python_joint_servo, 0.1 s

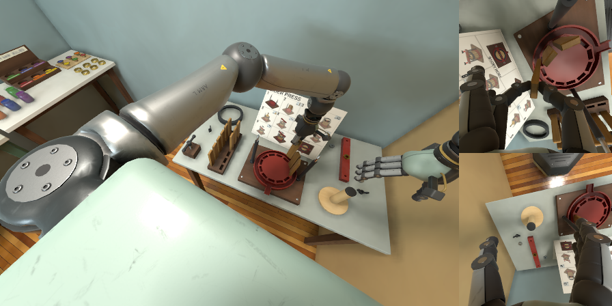R joints 131 44 -132 112 -69 22 62, 497 -277 369, -1 1 -100, 0 100 1, 126, tips 0 -75 145, 23 74 147, 0 74 147, -23 74 147. L joints 93 -2 -111 56 -69 11 128, 641 -15 225, 9 -3 -100, -92 38 -9, 5, tips 0 11 144, 23 -87 141, 0 -11 146, -23 -79 145. Torso joints 845. Base. Camera 116 32 798, 45 28 -85, 52 -85 0
right.servo_j([2.286, 0.767, -2.301, 1.961, -1.203, 0.387, 1.077])
right.gripper.move(0.126)
right.move_thumb(0.000, -0.075, 0.145)
right.move_index(0.023, 0.074, 0.147)
right.move_middle(0.000, 0.074, 0.147)
right.move_ring(-0.023, 0.074, 0.147)
left.servo_j([1.620, -0.027, -1.945, 0.984, -1.202, 0.185, 2.235])
left.gripper.move(0.005)
left.move_thumb(0.000, 0.011, 0.144)
left.move_index(0.023, -0.087, 0.141)
left.move_middle(0.000, -0.011, 0.146)
left.move_ring(-0.023, -0.079, 0.145)
torso.move(0.845)
base.move(0.000, 0.000, 0.000)

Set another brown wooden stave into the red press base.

right.servo_j([2.286, 0.768, -2.302, 1.962, -1.203, 0.387, 1.077])
left.servo_j([1.602, -0.025, -1.950, 0.981, -1.185, 0.169, 2.229])
left.gripper.move(0.000)
left.move_thumb(0.000, -0.011, 0.132)
left.move_middle(0.000, 0.023, 0.124)
left.move_ring(-0.023, -0.078, 0.145)
